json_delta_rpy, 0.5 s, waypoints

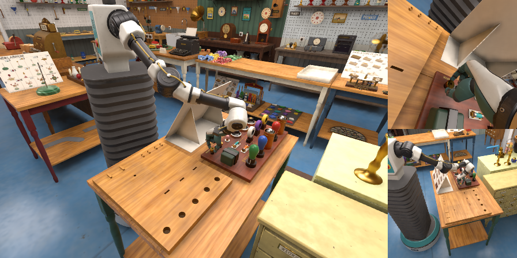R 251 -569 32, 0 0 -100, -20 98 0, 12, tips 17 29 124, 15 66 126, 7 45 70, -10 42 62, -21 41 56. Base. Camera -213 -1184 597, 43 74 -51, 87 -49 1

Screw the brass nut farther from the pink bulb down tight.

{"arm": {"position": {"x": 0.0, "y": -0.4, "z": 0.1}, "grip": 0.04, "thumb": {"thumb_x": -16.8, "thumb_y": 6.4, "thumb_z": 0.1}, "index": {"index_x": 16.8, "index_y": -4.8, "index_z": 0.1}, "ring": {"ring_x": 0.0, "ring_y": 0.0, "ring_z": 0.1}, "little": {"little_x": 0.4, "little_y": 0.0, "little_z": 0.0}}}
